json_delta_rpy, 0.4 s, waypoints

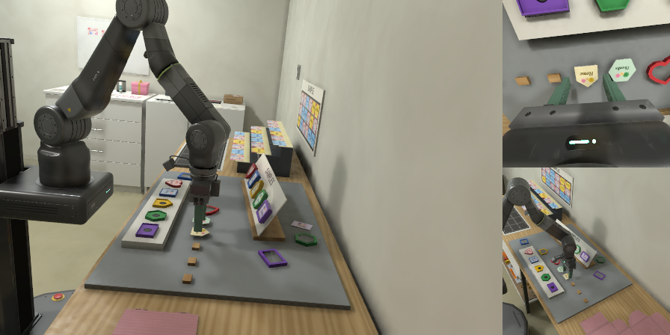R 511 -233 53, 0 0 -100, 1 100 0, 59. Base. Camera 597 -1148 487, 3 96 -29, 99 0 10

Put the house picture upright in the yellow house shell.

{"arm": {"position": {"x": -1.1, "y": 1.2, "z": -19.8}}, "base": {"forward": 0.0, "left": -0.2, "turn_left": 0.0}}
